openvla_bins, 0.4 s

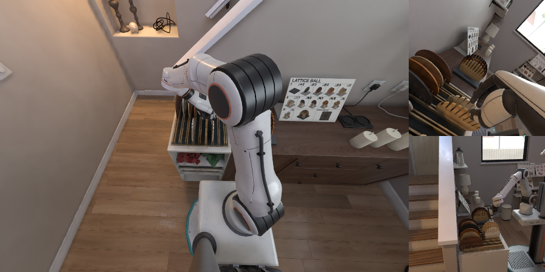R 14 -111 785, 4 55 84, 100 1 -5, 13, tips 21 49 177, 34 83 178, 9 84 178, -14 57 94, -30 56 84. Base. Camera 811, 0 -54 -84

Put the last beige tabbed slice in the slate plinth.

126 139 149 128 128 128 25 128 128 128 128 128 128 128 128 128 128 128 128 128 128 128 128 128 128
